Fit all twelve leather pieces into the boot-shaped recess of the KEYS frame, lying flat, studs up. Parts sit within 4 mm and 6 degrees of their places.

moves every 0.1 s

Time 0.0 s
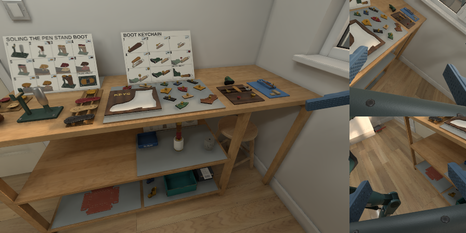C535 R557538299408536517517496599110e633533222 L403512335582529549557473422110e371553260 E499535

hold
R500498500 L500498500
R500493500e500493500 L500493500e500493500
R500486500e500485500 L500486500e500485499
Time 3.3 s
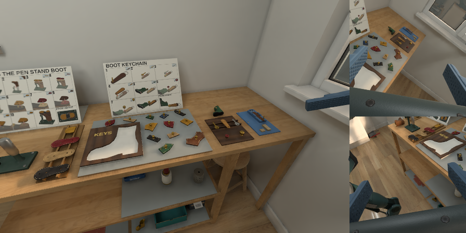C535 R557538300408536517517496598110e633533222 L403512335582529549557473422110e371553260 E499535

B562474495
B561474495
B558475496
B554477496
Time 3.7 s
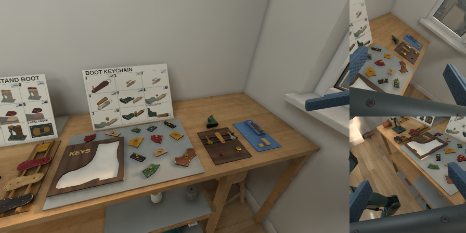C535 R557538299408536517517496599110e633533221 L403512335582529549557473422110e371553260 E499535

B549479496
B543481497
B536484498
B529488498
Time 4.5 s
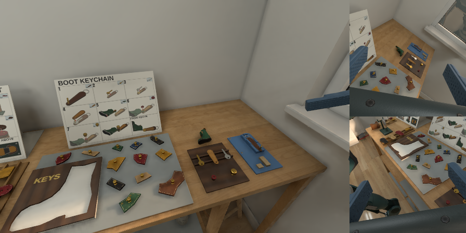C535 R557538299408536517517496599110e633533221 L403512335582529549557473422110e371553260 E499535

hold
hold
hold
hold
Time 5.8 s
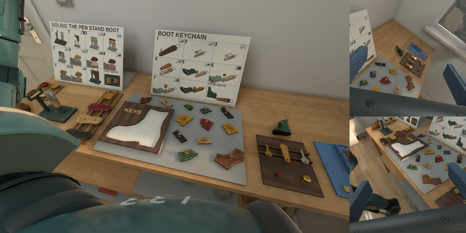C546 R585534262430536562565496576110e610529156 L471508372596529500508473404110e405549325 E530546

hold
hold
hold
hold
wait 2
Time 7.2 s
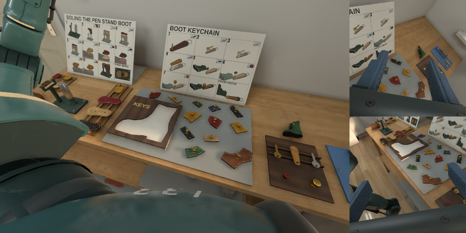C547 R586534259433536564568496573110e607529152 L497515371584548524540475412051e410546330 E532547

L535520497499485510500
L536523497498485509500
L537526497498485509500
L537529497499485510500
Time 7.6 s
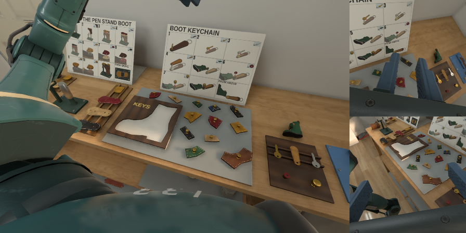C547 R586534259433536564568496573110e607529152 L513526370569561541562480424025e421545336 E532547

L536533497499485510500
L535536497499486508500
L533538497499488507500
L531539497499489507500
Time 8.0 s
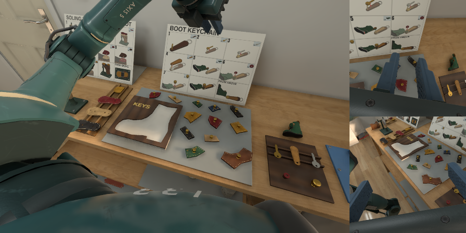C547 R586534259433536564568496573110e607529152 L528542369551569551578488439025e436546341 E532547

L530541497499490507500
L529543497499491506500
L527544498499492505500
L525544498500493505500
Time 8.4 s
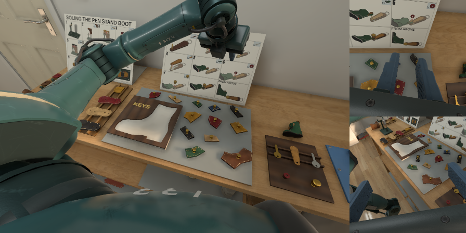C547 R586534259433536564568496573110e607529152 L541561368538574556586494450025e451551342 E532547

L524545497500494504500
L523545497500495503500
L521546498500496503500
L520547498500496503500
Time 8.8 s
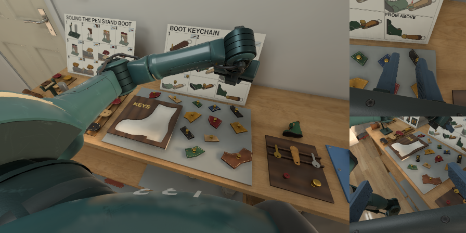C547 R586534259433536564568496573110e607529152 L551581367529576559590499457025e461559340 E532547

L520548498499497502500
L519547498500498501500
L515542498
L512535498500499500500
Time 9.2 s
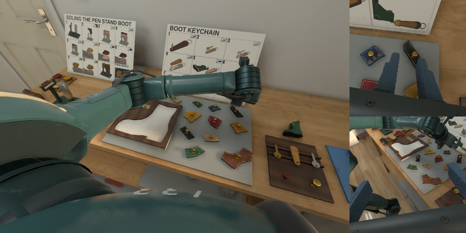C547 R586534259433536564568496573110e607529152 L559601366526576559592500460025e469567336 E532547

L509525499
L505517500
L502508500
hold
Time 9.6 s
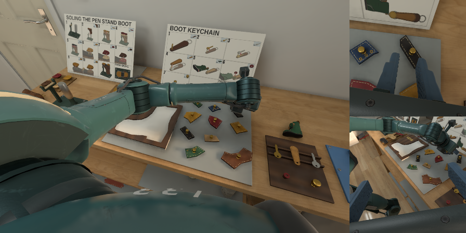C547 R586534259433536564568496573110e607529152 L561607366526576559592500460025e471570335 E532547

L500500500
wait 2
L504506503e503495501
L508514507e507493501
L512522512500501500500e511498498
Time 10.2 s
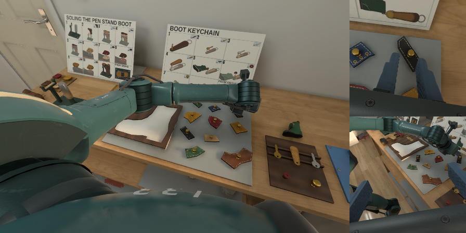C547 R586534259433536565568496573110e607529152 L563611369526577559592500460025e473569335 E532547

L513527515
L510522513
L506514509
L503507505
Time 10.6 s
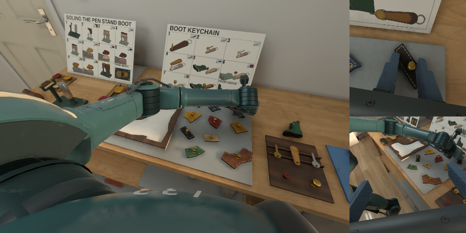C547 R586533259433536564568496573110e607529152 L567620374526577559591500459025e478570332 E532547

L501504503
L500502502
hold
hold
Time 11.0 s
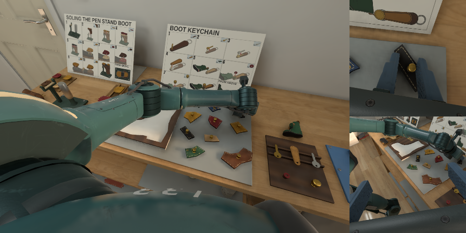C547 R586533259433536564568496573110e607529152 L567620374526577559591500459025e478571332 E532547

L500500500499500500475
hold
L500500500500500500500
hold
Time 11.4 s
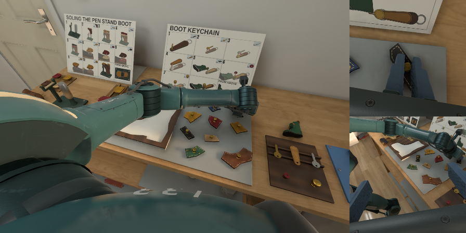C547 R586533259433536564568496573110e607529152 L567621374526577558591500459010e478571332 E532547

hold
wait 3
L500491500
L499481500
L492473499500498500500
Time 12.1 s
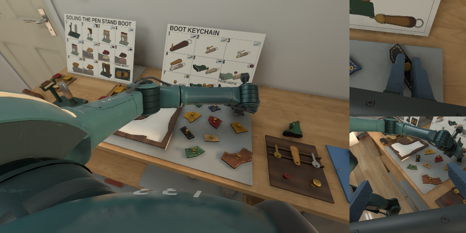C547 R586533259433536564568496573110e607529152 L567616374526577558591500459010e478569333 E532547

L483472496500496500500
L469478493500493500500
L456487490500490500500
L448495488500488501500
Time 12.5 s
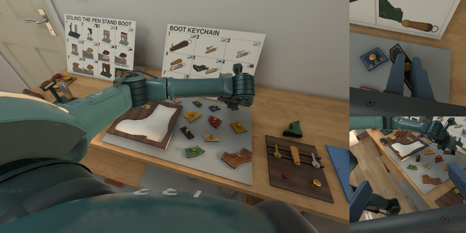C547 R586533259433536564568496573110e607529152 L554607371521577561595499469010e467567337 E532547

L447499488500488501500
L447501488500488501500
L447501488500488500500e463496502
L447501488500488500500e463489503
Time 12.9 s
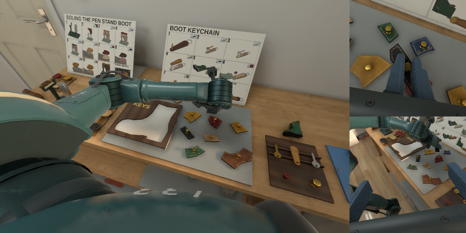C547 R586534259433536564568496573110e607529152 L531606365510576564599499486010e450568338 E532547

L447501489500488501500e464491500
L446501488499487501500e465489499
L446501487499487501500e464488497
L447501488500488500500e463492493
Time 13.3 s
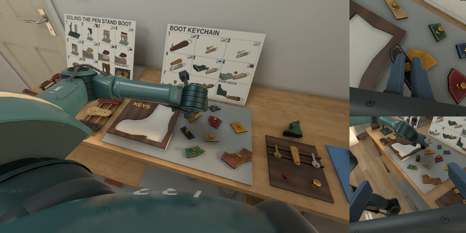C547 R586534259433536564568496573110e607529152 L508606360498577564600500504010e434563337 E532547

L446502488500488500500
L446501488499488501500
L447500488499487501500
L447501487500487501500
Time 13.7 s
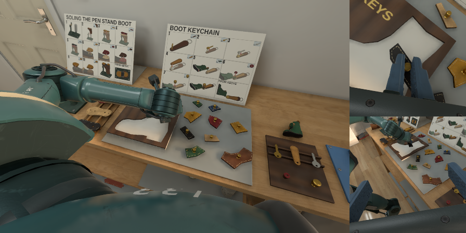C547 R586533259433536564568496573110e607529152 L484606354486577562598500522010e417559331 E532547

L447501487500488500500
L447500488500488500500
L448501488500488501500
L455505490500490501500
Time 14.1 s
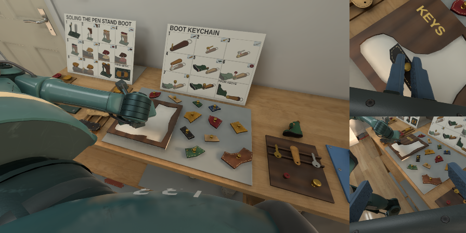C547 R586533259433536564568496573110e607529152 L461607349475577559592500539010e401551321 E532547

L464509492500492500500
L477512494500495500500
L488512497
L495508499500499500500
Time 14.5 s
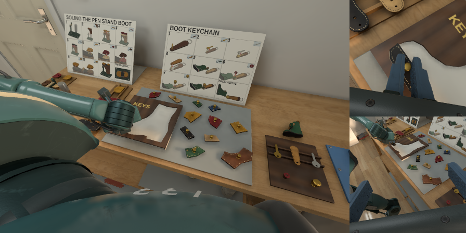C547 R586533259433536564568496573110e607529152 L450611346470577557589500547010e394547315 E532547

hold
L500500500
hold
hold
L500505503
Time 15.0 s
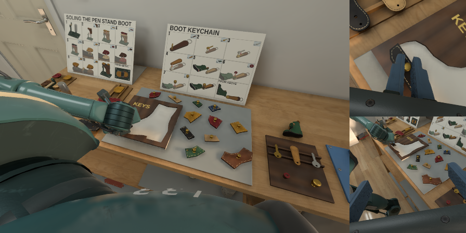C547 R586533259433536564568496573110e607529152 L450612346470577557588500547010e394547315 E532547

L500509505500501499500
L500510504
L499508501
L500507500
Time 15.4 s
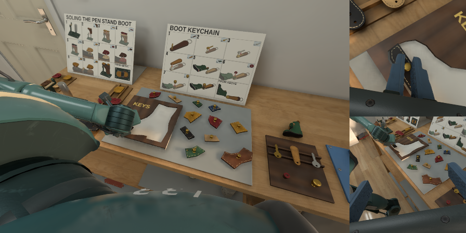C547 R586533259433536564568496573110e607529152 L449616347471577557589499547010e394548315 E532547

L501505500
L500504499
L498503498
hold
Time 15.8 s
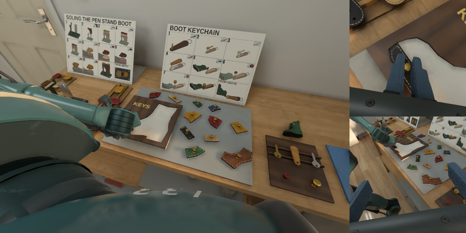C547 R586533259433536564568496573110e607529152 L449618347471577557589499546010e395549315 E532547

hold
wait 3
L500500500500500500515
hold
hold
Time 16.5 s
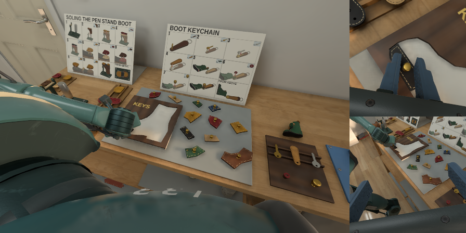C547 R586533259433536564568496573110e607529152 L449618347471577557589499546024e395548315 E532547

hold
L500496500
L500488500
L504479503499500500500
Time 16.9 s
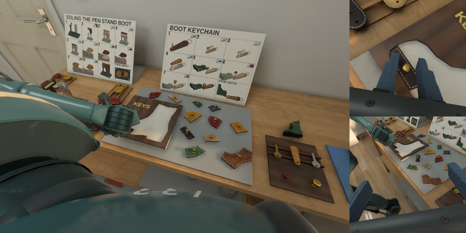C547 R586533259433536564568496573110e607529152 L449614347471577556589499546025e394547314 E532547

L512474508499499500500
L521477515499498499500
L531486523499497499500e527514524
L538493527499496499500e537517530
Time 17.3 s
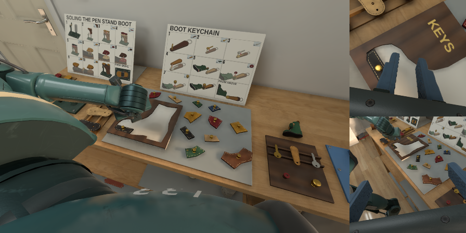C547 R586533259433536565568496573110e607529152 L460606355470578554587499550025e400550320 E532547

L541498529499496499500
L540500529498496500500
L540500528499496499500
L540500528499496499500
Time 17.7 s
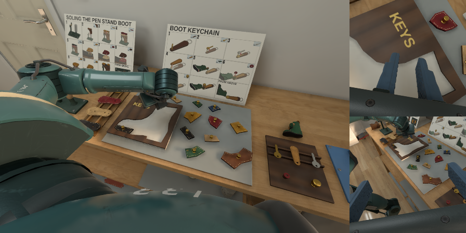C547 R586533259433536565568496573110e607529152 L478606368467580550583500555025e418558332 E532547

L540501528499496499500e543501518
L540501529499496499500e543492517
L540501529499496498500e544490514
L536503528499497498500
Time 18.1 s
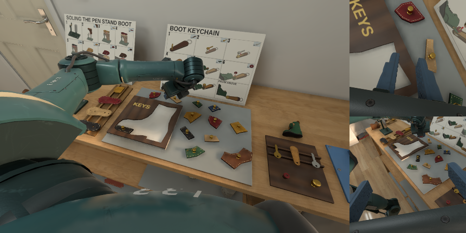C547 R586534259433536565568496573110e607529152 L495607381465582546580500561025e438557340 E532547

L529506525500498499500
L519510520500498499500
L509512513
L503510507
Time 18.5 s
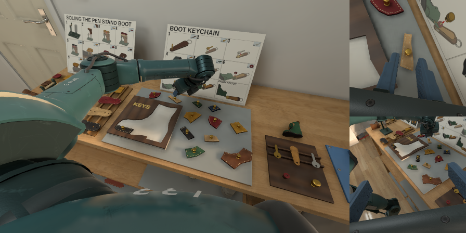C547 R586534259433536564568496573110e607529152 L502611388464582544578500563025e450558341 E532547

hold
hold
hold
hold
hold
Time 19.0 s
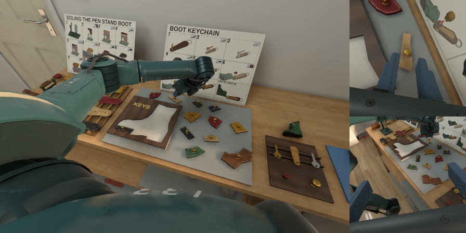C547 R586534259433536564568496573110e607529152 L502612389465582545578500562025e450558341 E532547

L496509505
L492518510
L491520511
L492517509
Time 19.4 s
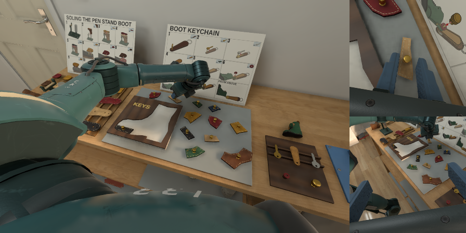C547 R586534259433536564568496573110e607529152 L500618392465582544578500562025e450560340 E532547

L495511506
L497506503501500500500
L499503501
hold
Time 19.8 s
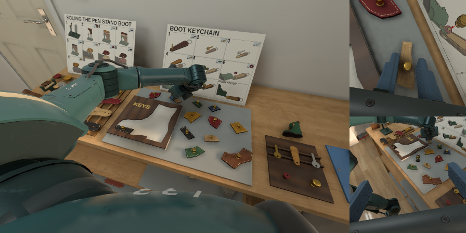C547 R586534259433536564568496573110e607529152 L498621394465582545578499562025e449561340 E532547

hold
L500500500500500500475
hold
hold
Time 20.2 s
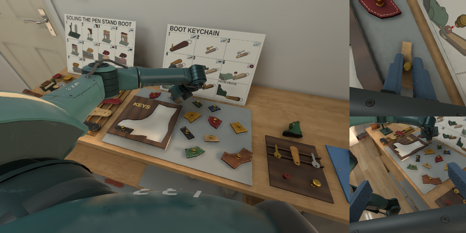C547 R586534259433536564568496573110e607529152 L498621394465582545578499562011e449561340 E532547

hold
hold
hold
L500491500
L500482499500501500500
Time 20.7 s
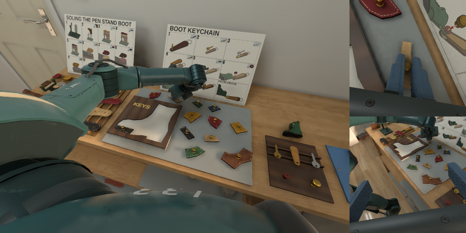C547 R586534259433536564568496573110e607529152 L498620394465582545578499562010e449561340 E532547

L498475496500506500500
L495473492500513500500
L491479487499521500500
L489487484499526500500
